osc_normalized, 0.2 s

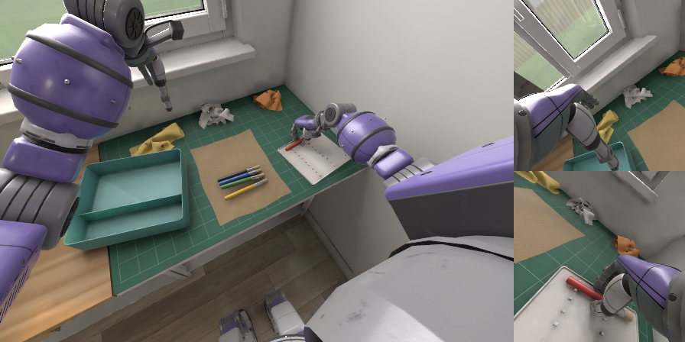R 513 -395 23, 0 0 -100, 98 21 0, 22, tips 15 28 125, 24 66 126, 6 66 125, -10 40 66. L 582 11 306, 0 0 -100, -100 0 0, 96, tips 15 12 123, 21 -106 124, 4 -106 125, -13 -107 122. Base. Head -23 56. Camera 94 -28 601, 51 -22 -83, -40 -92 0

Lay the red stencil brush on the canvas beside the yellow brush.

[0.000, 0.000, -0.019, 0.001, 0.000, 0.007, 0.54, 0.000, 0.000, 0.000, 0.000, 0.000, 0.000, 0.000, 0.000, 0.000, 0.000, 0.000, 0.000, 0.000, 0.000, 0.000, 0.000, 0.000, 0.000, -1.00, 0.000, 0.000, 0.000, 0.000, 0.000, 0.000, 0.000, 0.000, 0.000, 0.000, 0.000, 0.000, 0.000, 0.000, 0.000, 0.000, 0.000]
